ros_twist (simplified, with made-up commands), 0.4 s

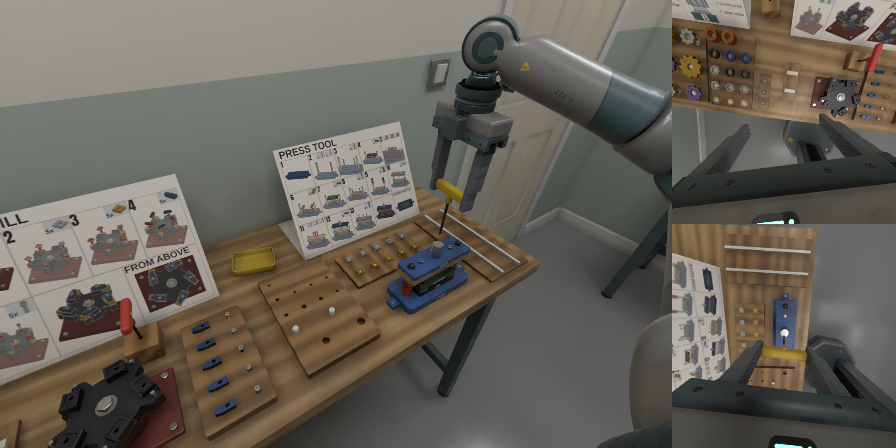R 526 -450 1091, 0 0 -100, -100 -3 0, 77. L 391 401 1125, 0 0 -100, 41 -91 0, 128. Base. Camera 134 -34 1416, 73 -31 -61, -39 -92 0

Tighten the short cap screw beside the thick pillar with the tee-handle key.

right_twist: {linear: {x: -0.003, y: 0.042, z: -0.001}, angular: {x: 0.01, y: 0.01, z: 1.70}}
right_gripper: {position: 0.067}
left_twist: {linear: {x: 0.000, y: 0.000, z: 0.000}, angular: {x: 0.00, y: 0.00, z: 0.00}}
left_gripper: {position: 0.128}
cmd_vel: {linear: {x: 0.000, y: 0.000}, angular: {z: 0.000}}
